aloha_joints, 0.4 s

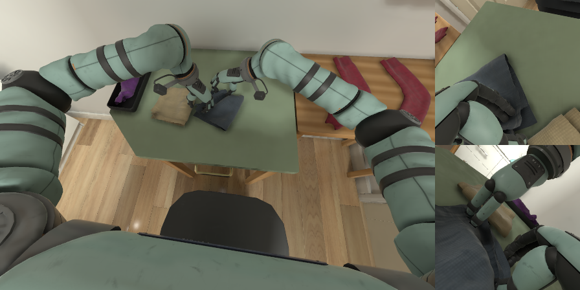R joints 73 34 -53 88 100 -59 -11, 551 55 780, 4 23 -97, 14 96 23, 27, tips 12 20 105, 17 59 105, 4 60 106. L joints 75 56 -56 110 115 -94 0, 479 128 783, 2 33 -94, 7 94 33, 28, tips 13 -19 104, 17 -60 105, 3 -60 105. Torso joints 127. Base. Camera 208 10 1202, 33 8 -94, 13 -99 -4
[1.317, 0.975, -0.982, 1.914, 2.004, -1.646, 0.009, 0.35, 0.013, -0.019, 0.104, 0.017, -0.060, 0.105, 0.003, -0.060, 0.105, 1.280, 0.592, -0.919, 1.539, 1.745, -1.035, -0.193, 0.33, 0.012, 0.020, 0.105, 0.017, 0.059, 0.105, 0.004, 0.060, 0.106, 0.127, 0.000, 0.000, 0.000]

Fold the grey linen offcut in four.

[1.313, 0.979, -0.987, 1.915, 1.996, -1.649, 0.006, 0.35, 0.013, -0.019, 0.104, 0.018, -0.060, 0.106, 0.003, -0.060, 0.105, 1.266, 0.583, -0.898, 1.536, 1.756, -1.013, -0.223, 0.37, 0.014, 0.016, 0.105, 0.018, 0.059, 0.105, 0.004, 0.059, 0.105, 0.127, 0.000, 0.000, 0.000]
